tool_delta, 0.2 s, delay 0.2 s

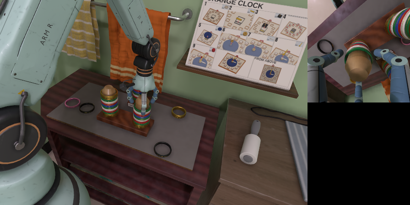R -5 506 629, 0 100 0, -9 0 100, 84, tips 0 -50 146, 43 25 147, -43 25 147. Base. Camera 1411, 5 62 79, 100 -8 0

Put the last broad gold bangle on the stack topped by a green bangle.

R493502474494498504502t500499500i501501500m499500500
